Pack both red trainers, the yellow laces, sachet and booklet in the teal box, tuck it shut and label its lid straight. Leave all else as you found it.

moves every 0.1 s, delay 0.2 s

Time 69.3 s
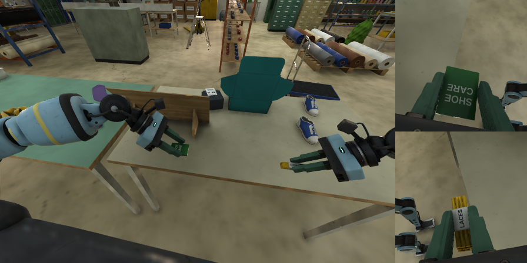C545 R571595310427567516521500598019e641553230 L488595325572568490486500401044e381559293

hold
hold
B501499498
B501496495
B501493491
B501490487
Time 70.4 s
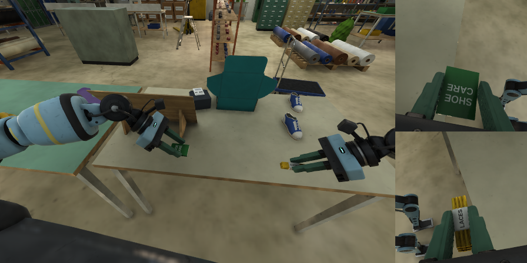C545 R571595310427567516521500598019e640553232 L488595325572568489485500401044e379559292

B504474467
B504472465
B504470463
B504468460
B505466457
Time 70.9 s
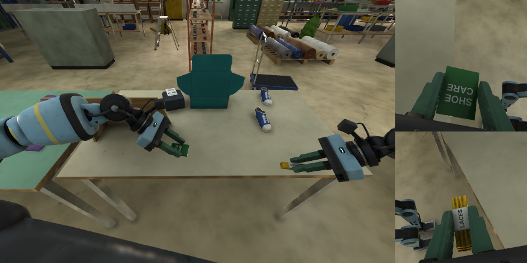C545 R571595310427567516521500598019e639553232 L488595325572568489485500401044e378559291

B505466456
B505464454
B505463453
B505462452
B505461452
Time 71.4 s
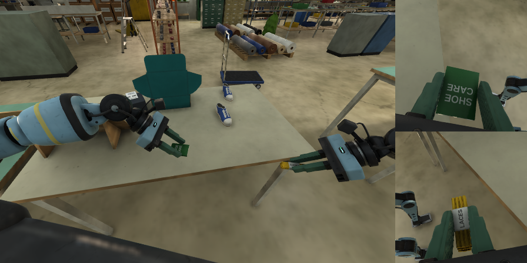C545 R571595310427567516521500598019e639553233 L488595325572568489485500401044e377559291

B505461451
B505460450
B505461451
B506461450
B506461451
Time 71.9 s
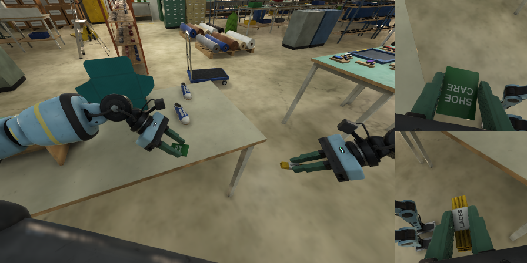C545 R571595310427567516521500598019e639553233 L488595325572568489485500401044e377559291

B505462452
B505463454
B505464455
B505465456
B504467457
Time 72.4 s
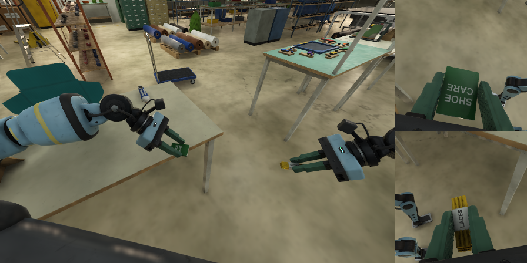C545 R571595311427566516521500598019e639553233 L488595325572568489485500401044e377559291

B504469460
B504470463
B504472466
B504475468
B504477471
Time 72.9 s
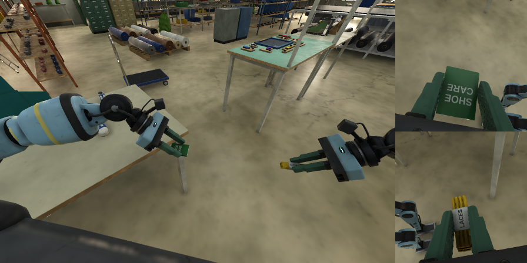C545 R571595310427566516521500598019e639553232 L488595325572568489485500401044e378559291

B503480474
B503483478
B503485481
B502488485
B501490488
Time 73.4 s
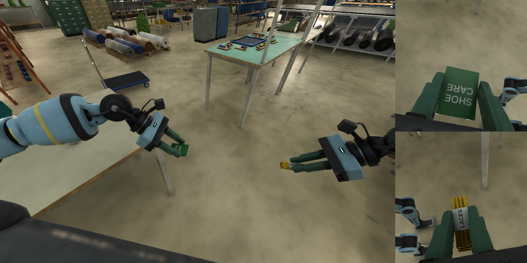C545 R571595311427566516521500598019e640553231 L488595325572568489485500401044e379559292

B501493492
B501496495
hold
B503499502
B508497506
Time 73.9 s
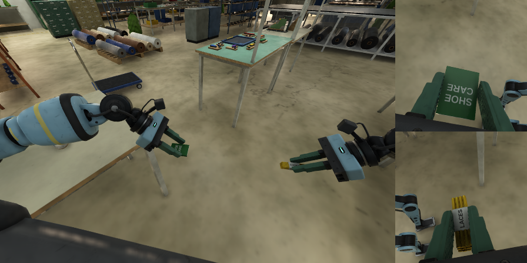C545 R571595311427566516521500598019e641553231 L488595325572568489485500401044e381559293

L501500501 B513495508
B517493510
B522491513
B526489516
B529488518
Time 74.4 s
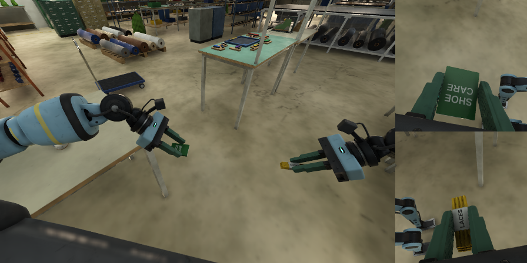C545 R571595311427567516521500598019e641553229 L488595325572568489485500401044e381559293

B533486520
B538485523
B541484525
B545482527
B548481529
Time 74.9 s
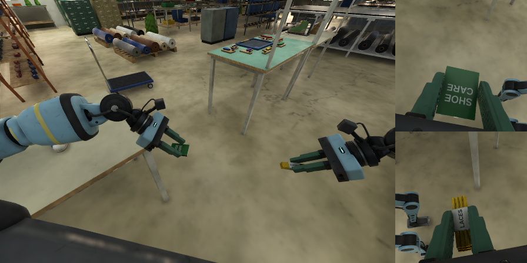C545 R571595311427567516521500598019e640553227 L488595325572568489485500401044e380559292

B551480532
B554479533
B557478535
B560477536
B562476538
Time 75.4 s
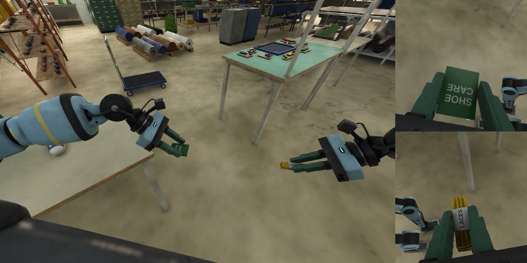C545 R571595311427567516521500598019e640553226 L488595325572568489485500401044e380559292

B563475539
B565475540
B566475540
B568474541
B568474541
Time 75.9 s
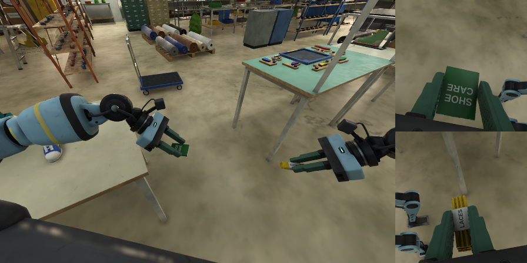C545 R571595311427567516521500598019e639553225 L488595325572568489485500401044e380559292

B569473542
B570473543
B570473543
B568474542
B569474542
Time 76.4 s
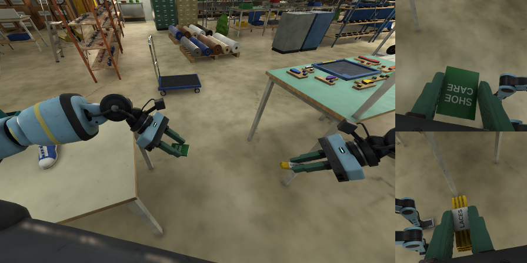C545 R571595311427566516521500598019e639553225 L488595325572568489485500401044e380559292

B568474541
B566474540
B564475539
B563476539
B561477537
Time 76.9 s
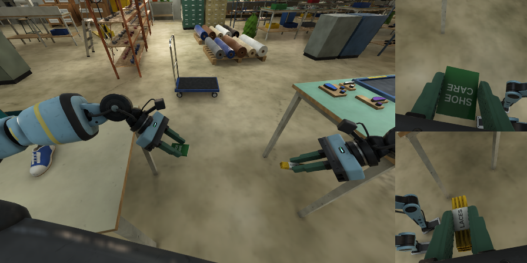C545 R571595310427566516521500598019e639553225 L488595325572568489485500401044e380559291

B558477535
B556478534
B553479533
B551480531
B547482529
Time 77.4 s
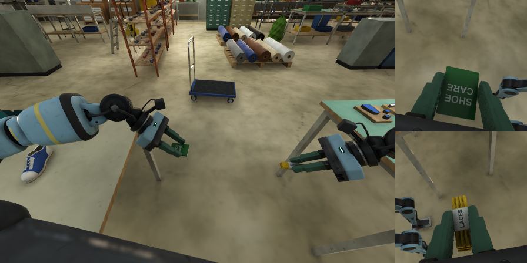C545 R571595310427566516521500598019e640553226 L488595325572568489485500401044e380559292

B543483526
B540484524
B536485522
B532487520
B528489518
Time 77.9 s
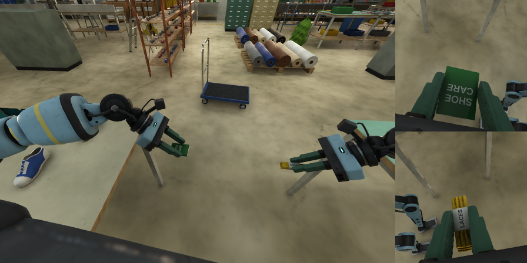C545 R571595310427567516521500598019e640553227 L488595325572568489485500401044e380559292

B524490515
B520492512
B515493509
B511495507
B507497504
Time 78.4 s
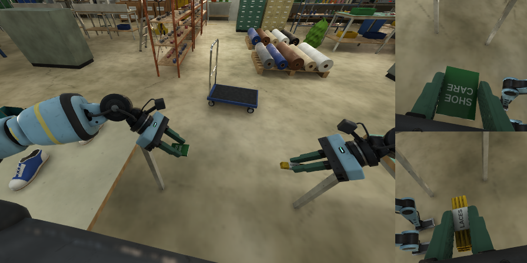C545 R571595310427567516521500598019e641553229 L488595325572568489485500401044e381559292

hold
B502499501
B504498504
B508496506
B511494508
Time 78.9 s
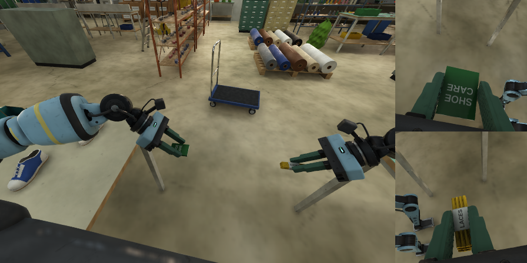C545 R571595311427567516521500598019e642553230 L488595325572568489485500401044e381559293

B515492510
B518491512
B521490514
B524488517
B526486519
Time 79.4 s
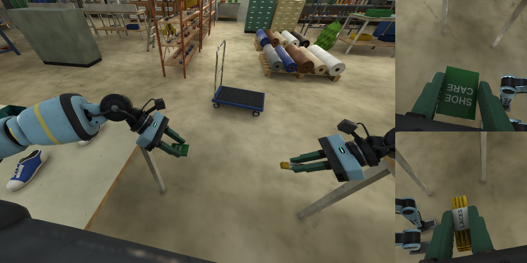C545 R571595311427567516521500598019e641553229 L488595325572568489485500401044e381559293

B529485521
B532484523
B536482525
B538481526
B541480528
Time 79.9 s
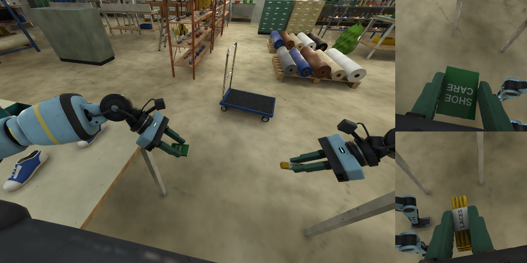C545 R571595311427567516521500598019e640553228 L488595325572568489485500401044e381559293

B543479530
B546477532
B548476534
B550475535
B552475536
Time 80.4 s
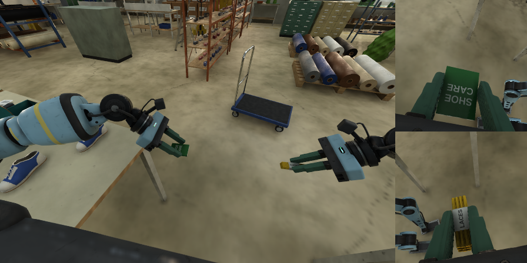C545 R571595311427567516521500598019e640553226 L488595325572568489485500401044e380559292

B554474538
B556473540
B558472540
B559471541
B561470542
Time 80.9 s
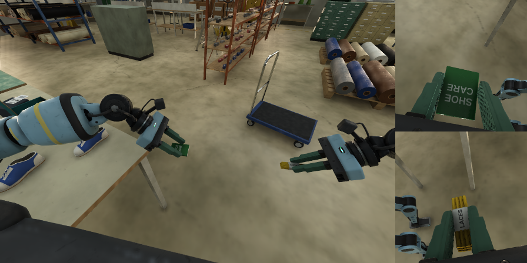C545 R571595310427567516521500598019e639553225 L488595325572568489485500401044e380559292

B563470544
B564469544
B565469545
B566469546
B566468546
